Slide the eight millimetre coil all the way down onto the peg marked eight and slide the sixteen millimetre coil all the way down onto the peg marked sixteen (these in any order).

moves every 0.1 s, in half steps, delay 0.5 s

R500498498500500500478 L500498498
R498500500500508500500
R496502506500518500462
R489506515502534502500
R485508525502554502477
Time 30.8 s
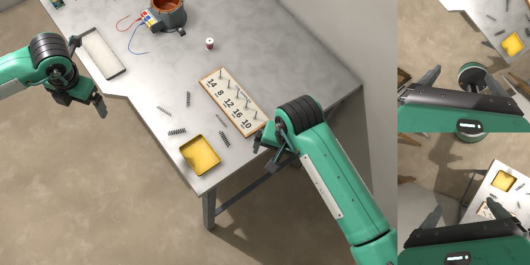C565 R543720333500600500407500536110e579680248 L421712365500600500593500463110e338672324

R481510529502566502500
R480512533504572504497
R478514533504574504500
R480514533502576504500e477498527
R480514533502574504500
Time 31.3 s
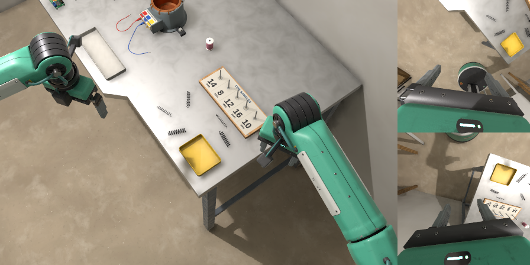C565 R541722336499600500416499554055e578680250 L421712365500600500593500463110e338672324

R480514533502574504500
R478516533502574506500
R480516533502576506500
R480518531500576506500
R480520531500574506500
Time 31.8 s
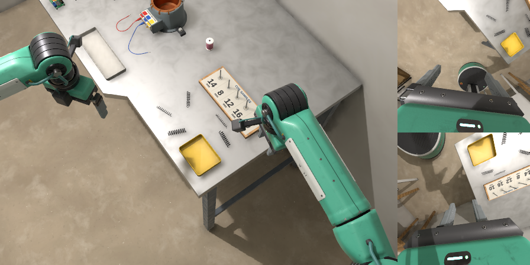C565 R536726345497600503471496596042e573681257 L421712365500600500593500463110e338672324

R482520531500574508500
R482520531502574508500
R483520529500574508500
R483520529500574508500e473506523
R483522529500574508500
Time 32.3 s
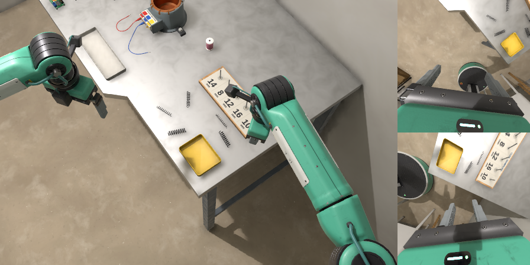C565 R530731355495600506541497591042e567682264 L421712365500600500593500463110e338672324

R483522527500574510500
R483524527498574510500
R485524525498574510500
R483524525497574512500
R487526523497574512500 L500498496
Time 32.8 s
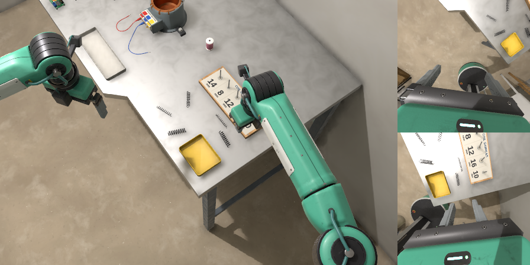C565 R525737365493599510593503536042e559684271 L421712365500600500593500463110e338672324

R487526523497574512500
R487524523497574512500
R485526521495574512500
R487528519495574512500
R489528517495574514500
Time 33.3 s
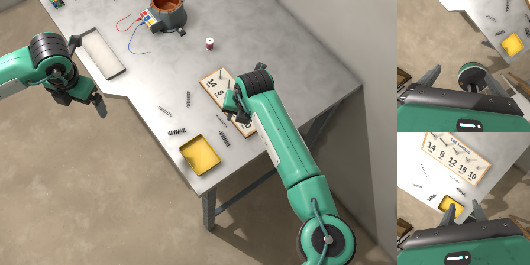C565 R520744372490599512595513473042e554688275 L421712365500600500593500463110e338672324

R491526516495574514500
R489528515495572514500
R489528515495572516500
R491528514495574516500e477516511
R493528512495574516500e477512513
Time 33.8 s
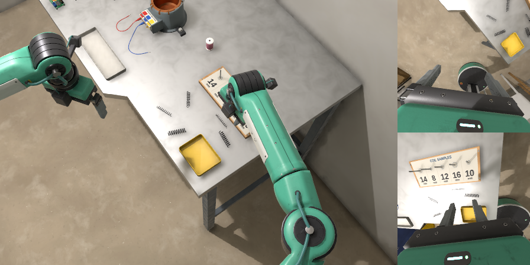C565 R517752379489598515553519417042e547692280 L421712365500600500593500463110e338672324

R496530508493572516500e479520511
R494530506493572518500
R494530506493570518500
R496528506493568516500
R498528504495554514500
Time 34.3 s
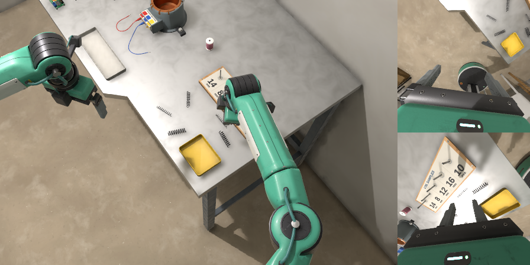C565 R514760384486597519484517403042e542696283 L421712365500600500593500463110e338672324

R498524502498536510500
R500518500498520504500
R500512496500508502500
R500506496
R500500496500500500500
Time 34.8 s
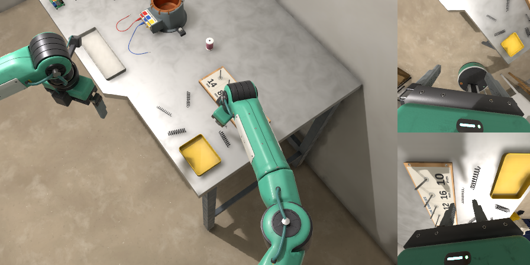C565 R512769387485596522426503433042e539701284 L421712365500600500593500463110e338672324

hold
hold
hold
hold
hold
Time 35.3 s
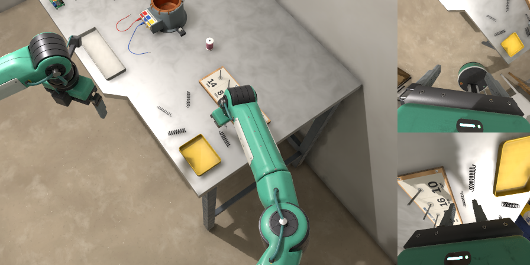C565 R512773388484596523417500444042e538704285 L421712365500600500593500463110e338672324

R502496494
hold
R502496494
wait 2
R500498496500500500496
hold
R500498496500500500496
